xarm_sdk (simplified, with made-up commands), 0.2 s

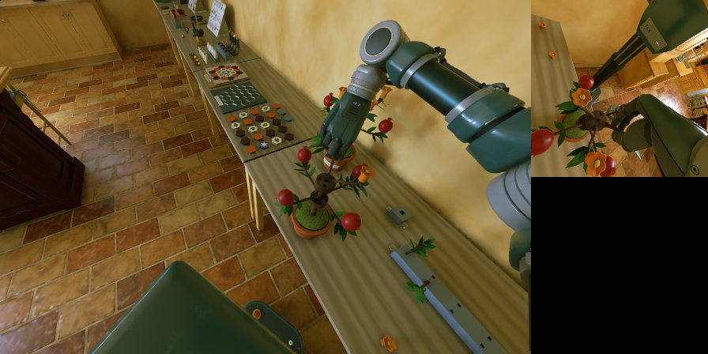R 508 90 1245, 13 15 -98, -99 -7 -14, 3, tips 14 37 124, 24 55 125, 5 55 125, -11 43 56, -22 42 51. Base. Camera 117 40 1594, 50 34 -79, 56 -83 0
arm.set_servo_cartesian([507.9, 90.5, 1244.6, -171.8, 8.2, -84.6])
arm.set_gripper_position(22)
arm.move_thumb(14.2, 37.3, 124.1)
arm.move_index(24.0, 54.6, 125.3)
arm.move_middle(5.5, 55.0, 124.9)
arm.move_ring(-10.5, 42.5, 56.0)
arm.move_little(-22.1, 41.7, 51.2)
base.move(0.0, 0.0, 0.0)

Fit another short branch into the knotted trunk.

arm.set_servo_cartesian([482.4, 113.6, 1216.4, -171.8, 8.2, -81.6])
arm.set_gripper_position(2)
arm.move_thumb(16.0, 51.6, 118.5)
arm.move_index(22.5, 47.7, 122.6)
arm.move_middle(5.7, 48.1, 122.1)
arm.move_ring(-10.8, 42.8, 55.7)
arm.move_little(-21.4, 40.8, 51.8)
base.move(0.2, 0.0, 0.0)
